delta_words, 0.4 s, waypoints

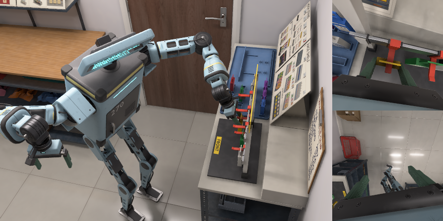R -528 1013 771, -1 100 0, -100 -1 1, 110. L 259 1334 1237, 48 87 -14, -26 0 -96, 58. Base. Camera 1448, -7 70 71, 100 10 0

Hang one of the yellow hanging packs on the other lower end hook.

R right 0 L right 19 down 4 near 6 tipaway 0 close 3 B500500500
